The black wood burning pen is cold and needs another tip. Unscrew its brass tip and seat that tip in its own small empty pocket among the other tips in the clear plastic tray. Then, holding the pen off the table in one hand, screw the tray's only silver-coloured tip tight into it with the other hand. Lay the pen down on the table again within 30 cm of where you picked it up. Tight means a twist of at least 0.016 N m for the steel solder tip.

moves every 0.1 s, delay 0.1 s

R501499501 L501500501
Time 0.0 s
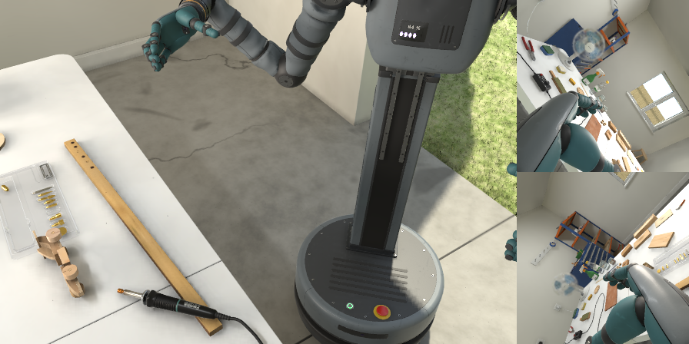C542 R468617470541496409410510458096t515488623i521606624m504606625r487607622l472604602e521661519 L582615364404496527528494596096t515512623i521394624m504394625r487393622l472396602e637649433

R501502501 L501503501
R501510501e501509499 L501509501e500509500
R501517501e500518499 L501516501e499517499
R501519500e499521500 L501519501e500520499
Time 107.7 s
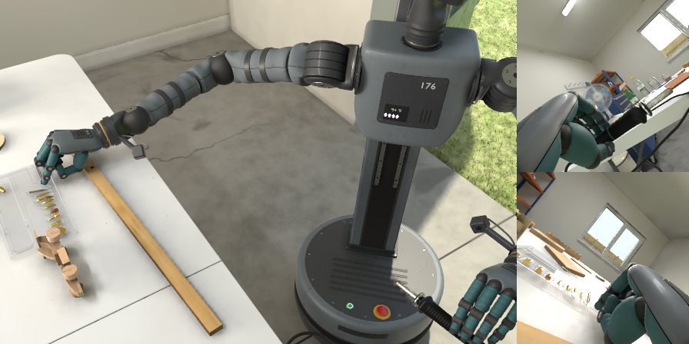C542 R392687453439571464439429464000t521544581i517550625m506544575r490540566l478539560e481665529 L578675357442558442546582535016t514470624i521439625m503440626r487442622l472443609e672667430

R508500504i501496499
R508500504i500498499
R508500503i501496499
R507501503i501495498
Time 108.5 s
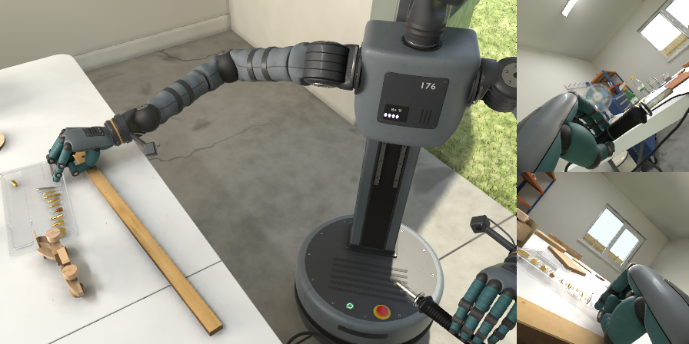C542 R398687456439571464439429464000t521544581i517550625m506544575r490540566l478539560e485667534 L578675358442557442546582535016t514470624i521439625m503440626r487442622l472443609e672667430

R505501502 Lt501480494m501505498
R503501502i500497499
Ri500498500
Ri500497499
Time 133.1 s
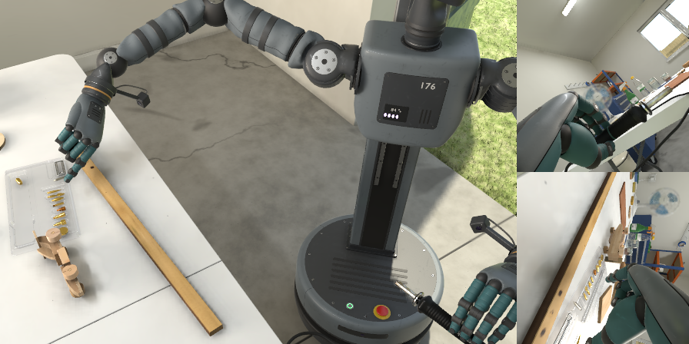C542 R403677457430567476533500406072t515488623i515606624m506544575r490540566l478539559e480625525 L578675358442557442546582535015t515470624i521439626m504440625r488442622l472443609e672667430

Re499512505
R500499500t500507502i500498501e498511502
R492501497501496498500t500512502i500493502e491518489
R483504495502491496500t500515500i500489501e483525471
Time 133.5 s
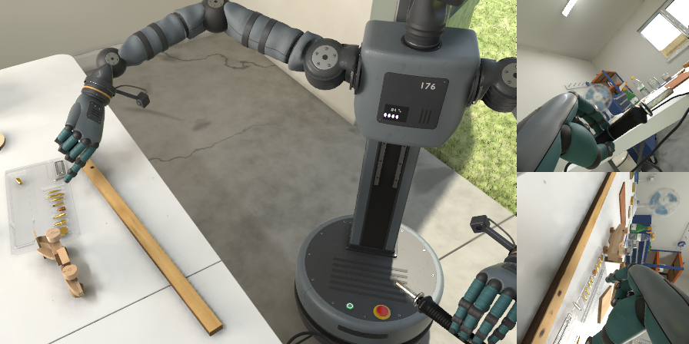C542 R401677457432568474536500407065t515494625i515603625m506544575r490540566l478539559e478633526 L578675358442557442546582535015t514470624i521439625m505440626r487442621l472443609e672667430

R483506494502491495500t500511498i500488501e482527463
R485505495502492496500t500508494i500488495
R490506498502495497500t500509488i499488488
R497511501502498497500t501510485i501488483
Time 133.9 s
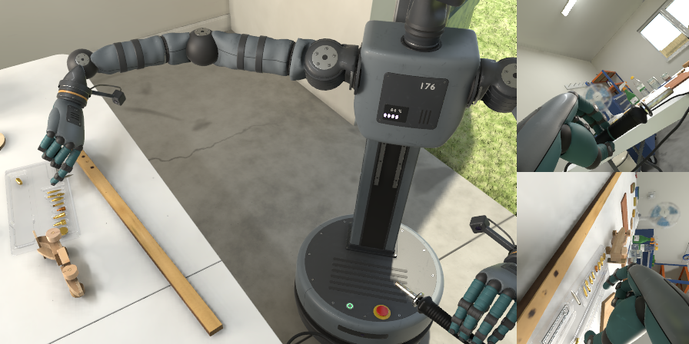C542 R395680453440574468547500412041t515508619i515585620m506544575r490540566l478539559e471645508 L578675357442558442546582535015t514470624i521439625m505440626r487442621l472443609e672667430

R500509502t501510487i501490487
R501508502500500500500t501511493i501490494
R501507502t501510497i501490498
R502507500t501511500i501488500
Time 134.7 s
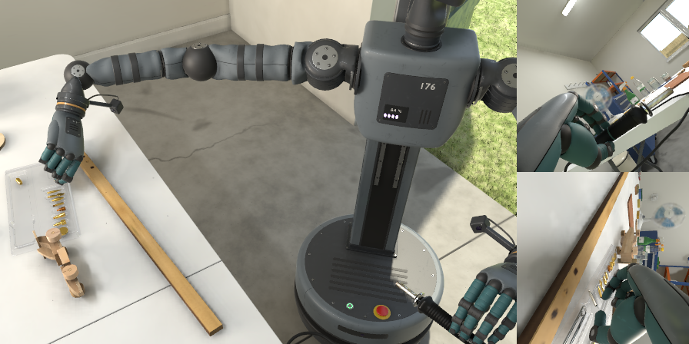C542 R394686454441574468547500412009t517530607i518562608m506544575r490540566l478539559e471648506 L578675358442557442546582535015t514470624i521439625m505440626r487442621l472443609e672667431

Rt500497499i501495499m500500498r500501499l501500499
Rt500499500i500499500m500499500r500501500l501500500
Rt500503500
Rt500503499i500499499m500499500r499500500
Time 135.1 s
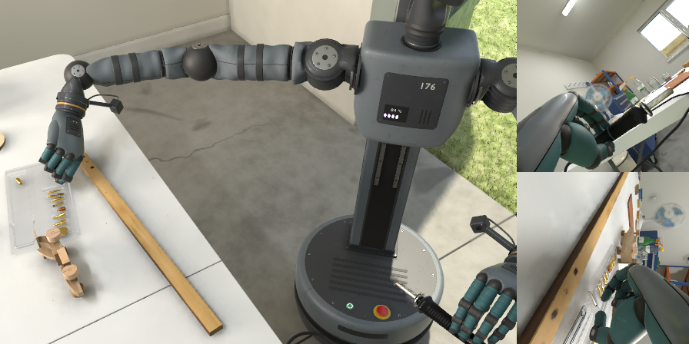C542 R394686454441574468547500412007t517530607i518560608m506543574r490541566l479539559e471648506 L578675358442557442546582535015t514470624i521439625m505440626r487442621l472443609e672667430

Rt500501500i500501500m500501500
Rt500500499i500499500m500501500
Rt500503499i500497499m500501498r500500498l500500499
Rt500501500i500499500m500500501r501500500l500499500 Lt501480493i499510497r501503499
Rt500503500i500498499m500500499r500500499l500500499
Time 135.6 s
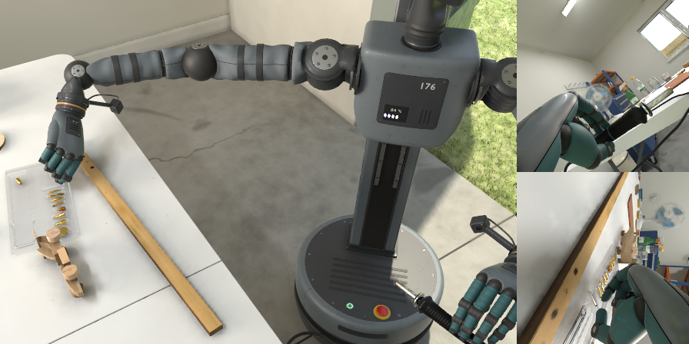C542 R394686454441574468547500412003t517533605i518558607m506544573r490540565l479539559e471648506 L578675358442557442546582535015t514470624i521439625m505440626r487442621l472443609e672667430

Rt500500501i500502501m500500501r500500501l500500501
hold
Rm500500501
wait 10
R503499501
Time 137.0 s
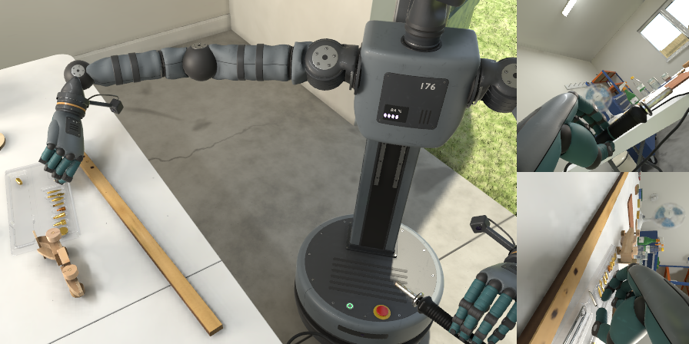C542 R394686454441574468547500412003t517534606i518560608m506544574r490540566l478539560e471648506 L578675358442557442546582535015t515470624i520439626m505440626r488442621l472443609e672667430

hold
hold
hold
R502501501
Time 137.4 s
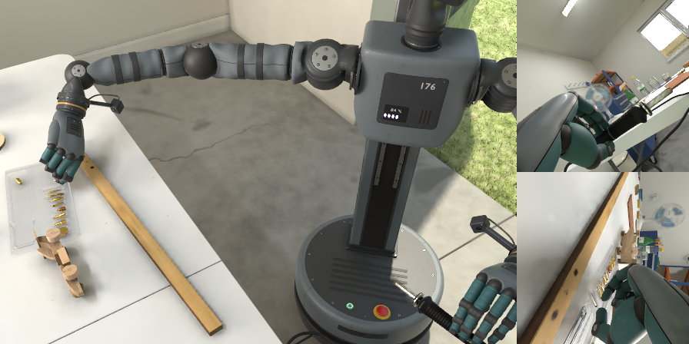C542 R395686454441574468547500412003t517534606i518560608m506544574r490540566l478539560e471647506 L578675358442557442546582535015t515470624i520439626m505440626r488442621l472443609e672667430

R503503501
R503504501
R503504502
R503503501
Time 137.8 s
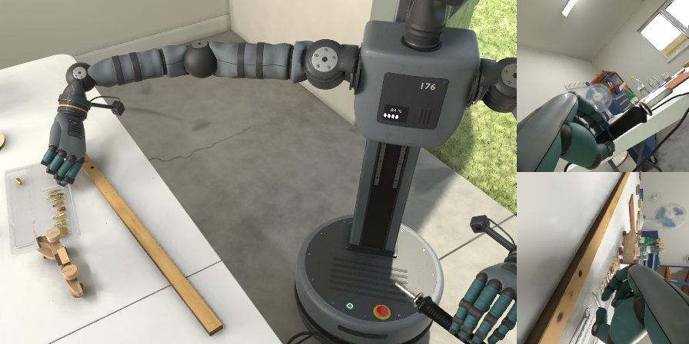C542 R395688454441574469547500412003t517534606i518560608m506544574r490540566l478539560e471647508 L578675358442557442546582535015t515470624i520439626m505440626r488442621l472443609e672667430

R502502501
hold
hold
hold
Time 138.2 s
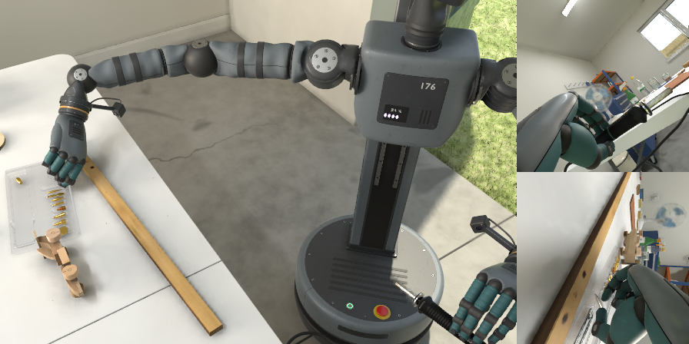C542 R395689454441574468547500412003t517534606i519560608m506544574r490540566l478539560e471647508 L578675358442557442546582535015t515470624i520439626m505440626r488442621l472443609e672667430

Rt500505500i500495500
hold
Ri500495500 Lt502480493r500502499
Rt500502500i500495500
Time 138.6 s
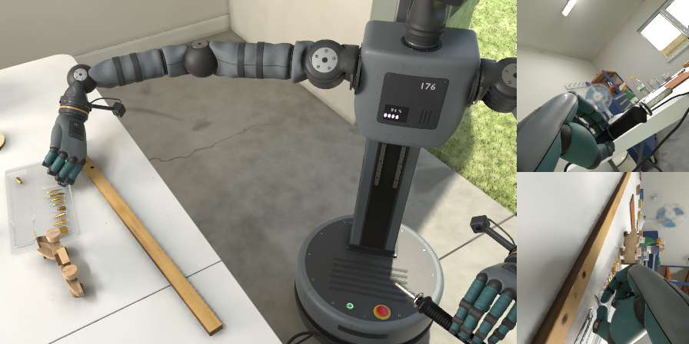C542 R395689454441574468547500412000t517538606i519556608m506544574r490540566l478539560e471647508 L578675357442557442546582535015t515470624i520439626m505440626r488441621l472443609e672667430

hold
Rt500501500i500496500
Rt500499500i500499500
R501501501t501502498i501498498m500500499r500500499l500500499
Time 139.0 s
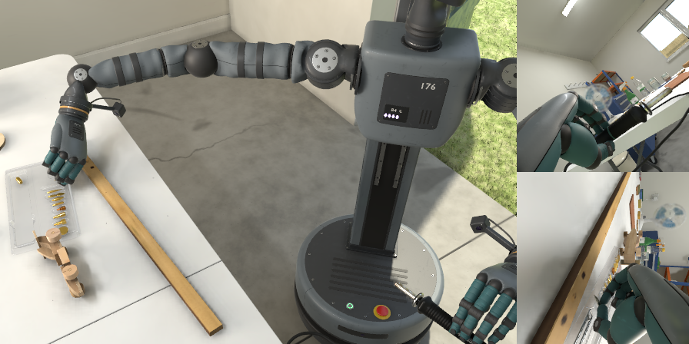C542 R395689454441574468547500412000t517538607i519553608m506544574r490540566l478539560e471647508 L578675358442557442546582535015t515469624i520439626m505439626r488441621l472443609e672667430

Rt501504497i501496497m500500497r500500497l501500497
hold
Rm500500497r500500497l501501497
Rm500500497r500500497l501501497
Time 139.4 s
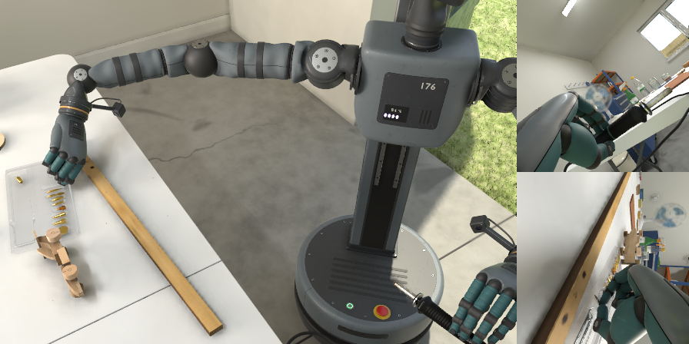C542 R395689454441574468547500412000t518538606i519553607m507544571r490540563l479539557e471647508 L578675358442557442546582535015t515469624i520439626m505439626r488441621l472443609e672667430

Rm500500497
Rm500500497r500500497l500500498
hold
Rm500500497r500501497l500500498
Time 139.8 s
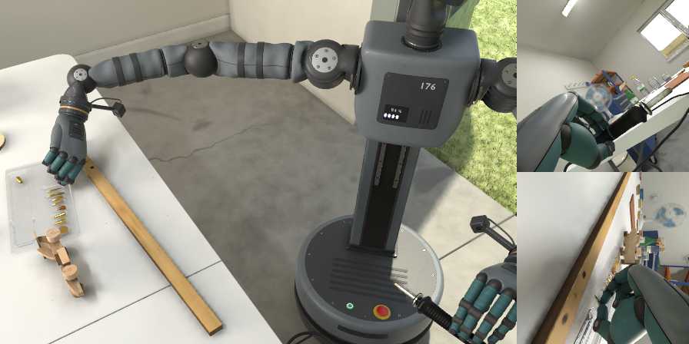C542 R395689454441574468547500412000t518538606i519553607m507544567r490540559l479540554e471647508 L578675358442557442546582535015t515469624i520439626m505439626r488441621l472443609e672667430

R502498501
R502496501500501500500m500500497r500501498l500501498
R502495501500502500500i500497499m500501498r500501499
R504496502500504501500t500502499i500498499m500501499l500501500
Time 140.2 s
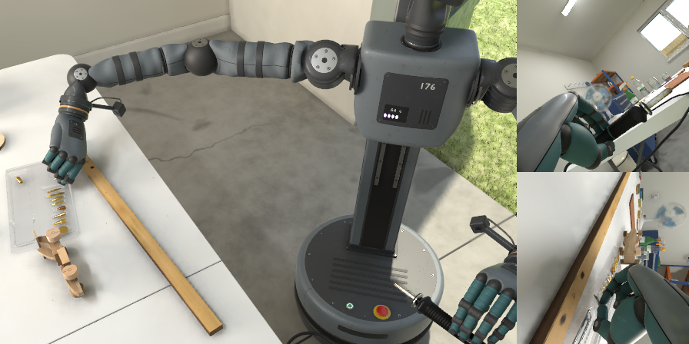C542 R395688454441575469546500411000t518538606i519553607m507544564r490541557l478541552e472646509 L578675357442558442546582535015t515469624i520439626m505439626r488441621l472443609e672667430

R506497502500505501500m500500502r500501501l500500501
R507499503500505500500r500500502l501499502
Rm500499503r500500502
hold
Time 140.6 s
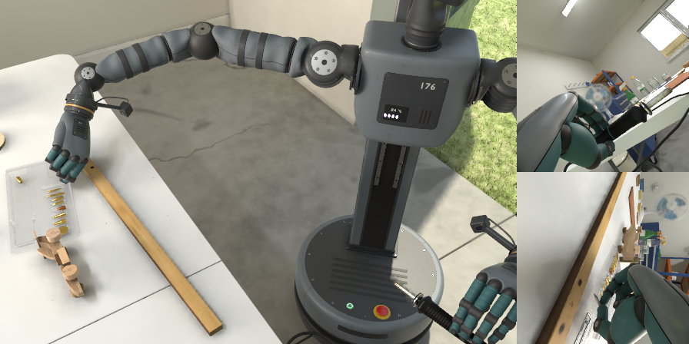C542 R397688455439574473541501409000t517538606i519553608m507544566r490542558l479540553e473640514 L578675358442557442546582535015t515469624i520439626m505439626r488441621l472443609e672667431

hold
Lt500480493i500511496r500501500
R502499501
R502500501
R501501501m500500501r499500501l500500501
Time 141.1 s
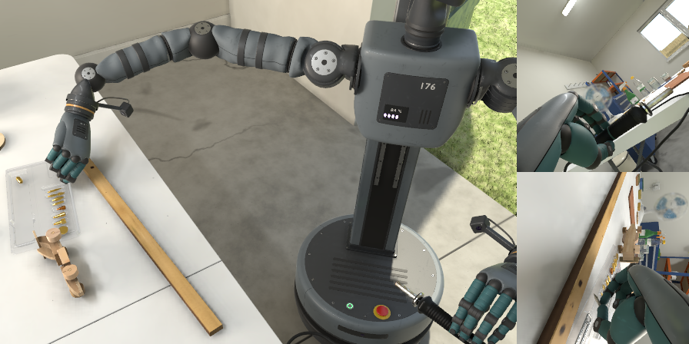C542 R397688455439574473541501409000t517538606i519553608m507543567r490542559l479540554e473639515 L578675358442557442546582535015t514469624i520439626m505439626r488440622l472443609e672667430

R501502500
hold
R502500501
hold
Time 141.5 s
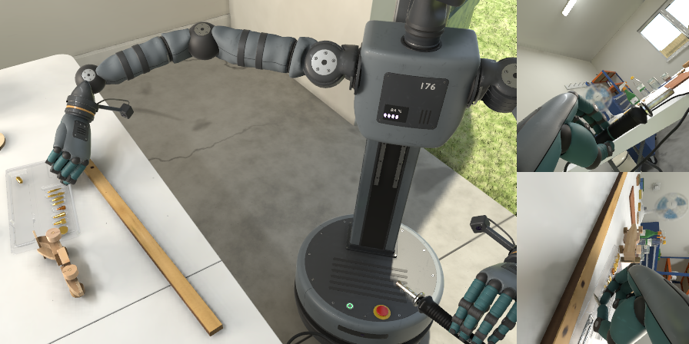C542 R397689455439574473541501409000t517538606i519553608m507543568r490542560l479540555e473640515 L578675358442557442546582535015t514469624i520439626m505439626r488440622l472443609e672667430

hold
R501499501
hold
Lt502481493m499506497r500503499
R502500501t500501500i500499500
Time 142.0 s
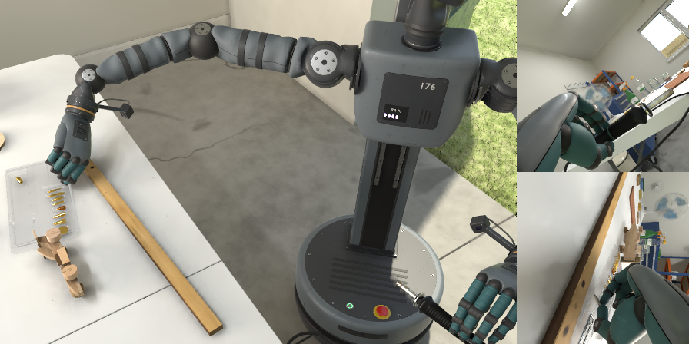C542 R397689455439574473541501409000t517538606i519553608m507543568r490542560l479540555e473640515 L578675358442557442546582535015t514469624i520439626m505439626r487440622l472443609e672667430

Rt500501500i500499500
Rt500499500i500501500
Rt500498500i500502500
Rt500497500i500503500
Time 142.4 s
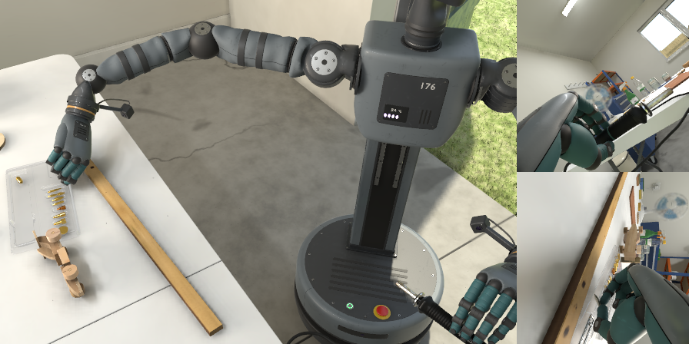C542 R397689455439574473541501409000t517538606i519553608m507543568r490542560l479540555e473640515 L578675358442557442546582535015t514470624i520439625m503440625r487441621l472443609e672667430

Rt500496500i499504500
Ri499505500
Rt500499500i499504500
hold
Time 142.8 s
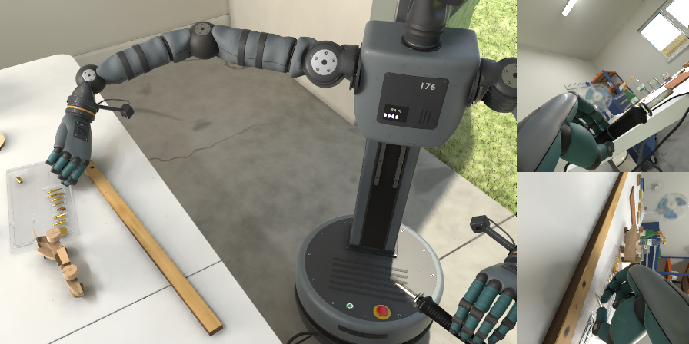C542 R397689455439574473541501409001t517534606i519557607m507543568r490542560l479540555e473640515 L578675358442557442546582535015t514470624i520439625m503440625r487441621l472443609e672667430

Ri500500501
R501498501i500499500
R501495501
R502491501i500501500m500500502r500500501l500500501
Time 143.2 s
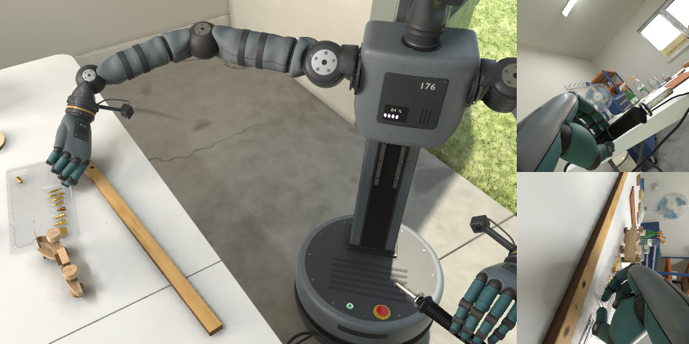C542 R397688455439574473541501409002t517534606i518558608m507543568r490542560l479540555e473640515 L578675358442557442546582535015t514470624i520439625m503440625r487441621l472443609e672667430

R504485502r500499503l500500502
R506482503m500501503r500498503l500500503
R507479503i500501500m500500502r500499503l500500502
R506481502m500500502l500500502
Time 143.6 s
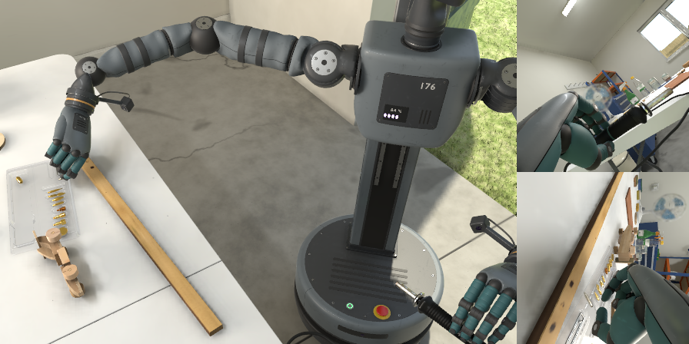C542 R399682455439574473541501409003t517534606i518560608m507544570r490540563l478540557e474635517 L578675358442557442546582535015t514470624i520439625m503440625r487441621l472443609e672667430

R504489502m499500502r500500502
Rm499500502r500500502
Rm500500502
Rm500500502l501499501
hold
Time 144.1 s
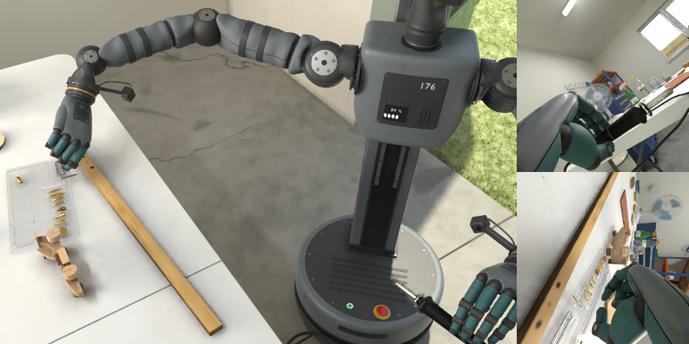C542 R399678456439574473541501409003t517534606i518560608m506543574r490540566l478540559e475634518 L578675358442558442546582535015t514470624i520439625m503440625r487441621l472443609e672667430

Rt500499500
Rt501497504i499504505
Rt501486513i497516514
Rt500472518i497533517
Rt498462513i498538509
Rt498470505i500525502
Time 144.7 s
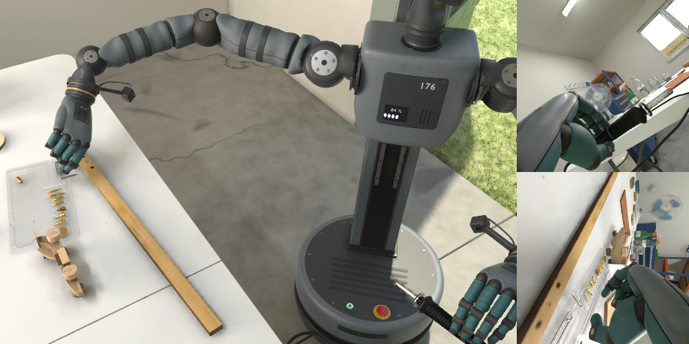C542 R399678456439574473541501409036t518514623i515586625m506544574r490540566l479539559e475634518 L578675358442557442546582535015t514470624i520439625m503440625r487441621l472443609e672667430

Rt498482499i501513498
Rt499492498
hold
Rt499503501i499498501
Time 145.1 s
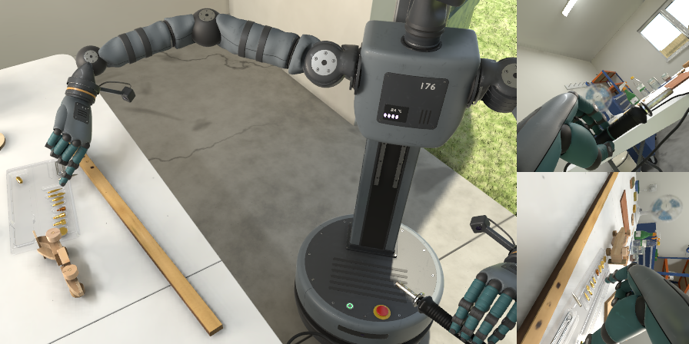C542 R399678456439574473541501409071t516489623i516605624m506544574r490540566l479539559e475634518 L578675358442557442546582535015t514470624i520439625m503440625r487441621l472443609e672667430

R505500501499500502500t499510501i499492501
R510503504498500504500t500512501i500489501
R512504506498501504500t500512500i500487501
R512505507498501504500t500510499i500487500
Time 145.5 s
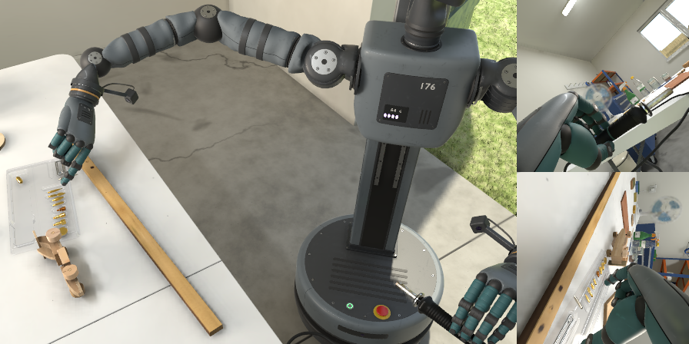C542 R401679456437572472541501409058t515498625i515597625m506544574r490540566l479539559e476632521 L578675357442557442546582535015t514470624i520439625m503440625r487441621l472443609e672667430

R510505505498500504500t500511500i500487500
R508504504498500503500t500513500i500489500
R506504503t500513500i500488500
R504503502500500501500t500510500i500488500
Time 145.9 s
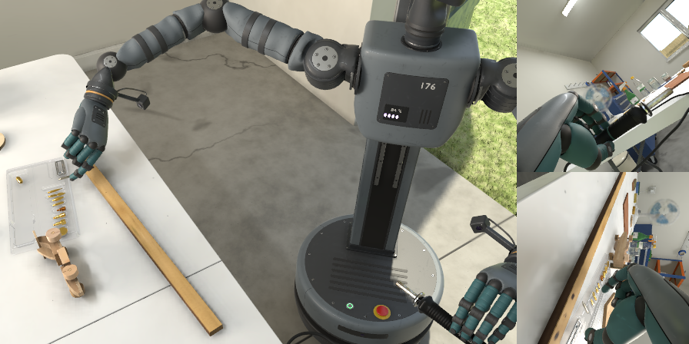C542 R405681458432568471540500408034t515513624i515580625m506544574r490540566l479539559e479630528 L578675358442557442546582535015t514470624i520439625m503440625r487441621l472443609e672667430

R502503501t500509500i500488500
R501503501t500508500i500488500
R500503500t500509500i500492500
R500503500t500510500i500494500
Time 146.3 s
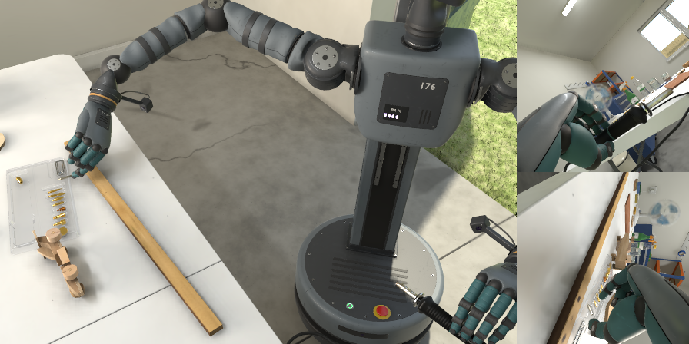C542 R406683459432567471540500408015t515525624i515565626m506543574r490540566l479539559e479631528 L578675358442557442546582535015t514470624i520439625m503440625r487441621l472443609e672667430

R501503500t500502499i500496499
R501503501t500505498i501491498m500500497r500501498l500500498
R501502501t500502500i500499500m501500500r501500500l501500500
Rt500502500i500498500m501500500
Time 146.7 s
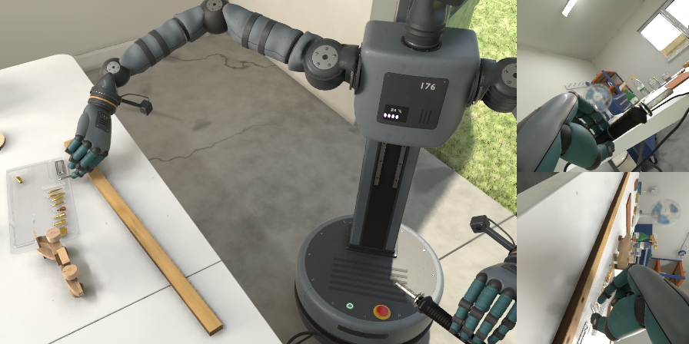C542 R406685458432567471540500408004t515531623i516557624m506544573r490540565l479539559e479632528 L578675358442557442546582535015t514470624i520439625m503440625r487441621l472443609e672667430

Rt501505499i501496499m500500498r500500498l500500499
Rt500501500i500502500m499500501r499500500l500500501
Rt500502500i500499500m499500500l499500500
Rt499497501i499505501m500500502r500500502l500500501
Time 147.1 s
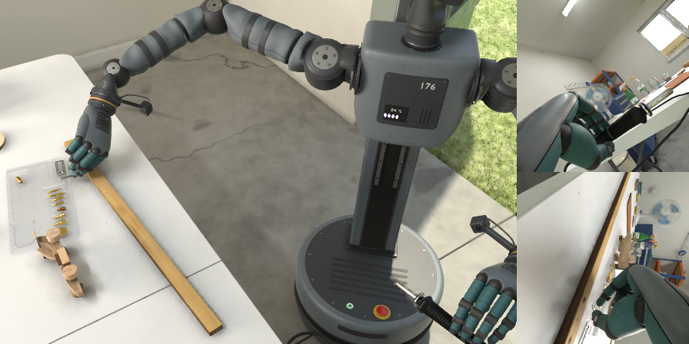C542 R405685458432567471540500408000t516535623i517556624m506543572r490540564l479539558e479632528 L578675358442557442546582535015t514470624i520439625m503440625r487441621l472443609e672667430

Rt500500501i500499500
Rt500499501i500503501
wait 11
R500499500
hold
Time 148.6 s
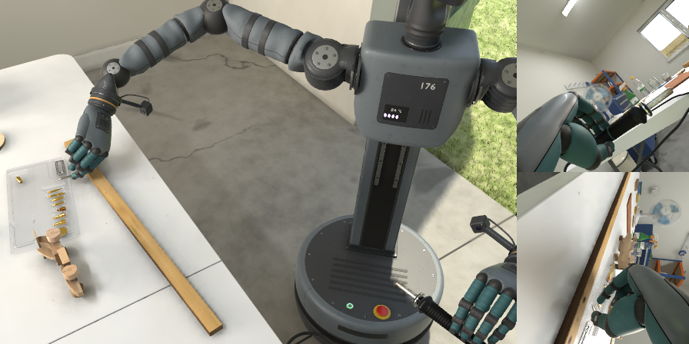C542 R405685458432567471540500408004t515533625i516560626m506544574r490540566l479539559e479632528 L578675358442557442546582535015t514470624i520439625m503440625r487441621l472443609e672667430

hold
hold
R500501501
R500504501
R500504500
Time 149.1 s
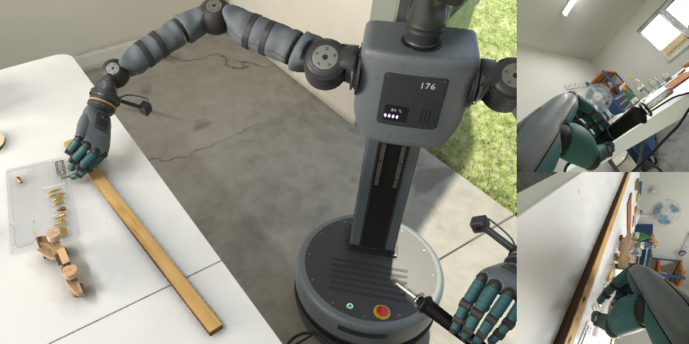C542 R405685458432567471540500408004t515533625i516560626m506544574r490540566l479539559e479632527 L578675358442557442546582535015t514470624i520439625m503440625r487441621l472443609e672667430

R500503500
R500503500
R500502500
hold
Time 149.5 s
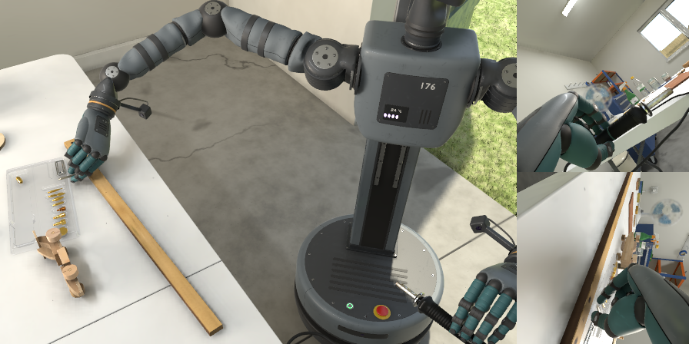C542 R405687458432567471540500408004t515533625i516560626m506544574r490540566l479539559e478633527 L578675358442557442546582535015t514470624i520439625m503440625r487441621l472443609e672667430

hold
hold
hold
hold
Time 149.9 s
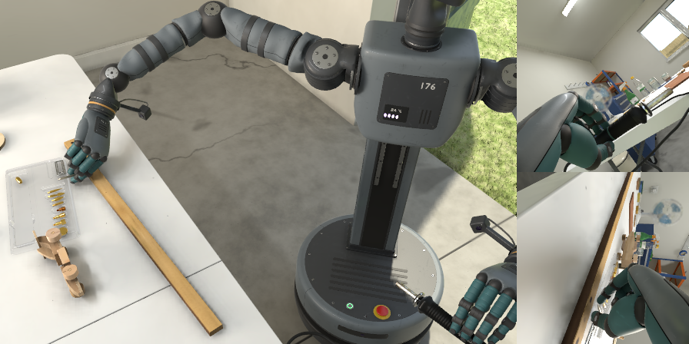C542 R404688458432567471540500408004t515533625i516560626m506544574r490540566l479539559e478633527 L578675358442557442546582535015t514470624i520439625m503440625r487441621l472443609e672667430

hold
R502499500t500504500i500496500
Rt500506500i500494500
Rt500506500i500494500
Rt500506500i501493500
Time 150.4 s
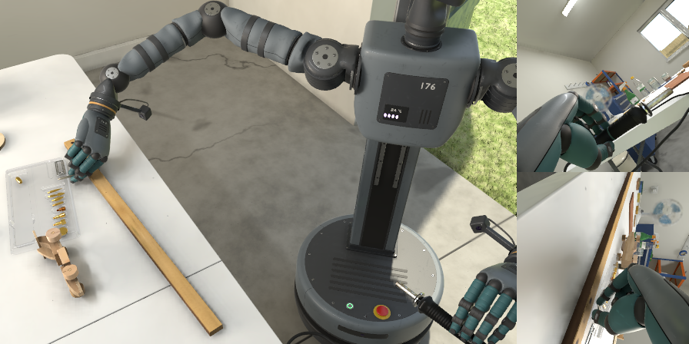C542 R405688458432567471540500408000t515538625i516556626m506544574r490540566l479539559e478633527 L578675358442557442546582535015t514470624i520439625m503440625r487441621l472443609e672667430

Rt500501499 Lt501481494i500511496m501505498
Rt500505498i501493497m500500499r500500499l500500499
Rt501508497i501492497m500500497r500500497l501500497
Rt501511497i500495498
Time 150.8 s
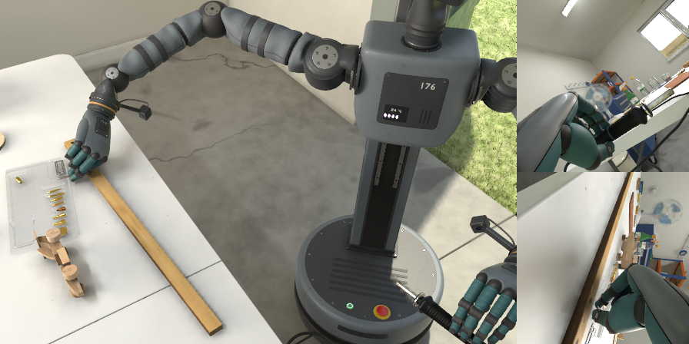C542 R405688458432567471540500408000t515536625i517552626m506544574r490540566l478539559e478633527 L578675358442557442546582535016t514470624i521440625m504440625r487441621l472443609e672667430

Rt502510497i501497498m500500497r500500497
Rm500500497r500500497l500500498
R501496500
R501493500i500497498m500500497r500500497l500500498
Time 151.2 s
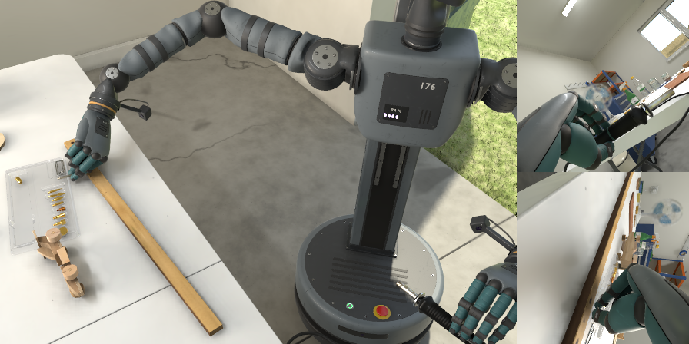C542 R405687458432567471540500408000t515536625i517551625m506544570r490540562l479539556e478633527 L578675358442557442546582535016t514470624i521440625m504440625r487441621l472443609e672667430

R501490501i500497498m500500497r500500497l501501498
R501488501
R501486501i500497498m500500497r500501498l500501498
R501486501
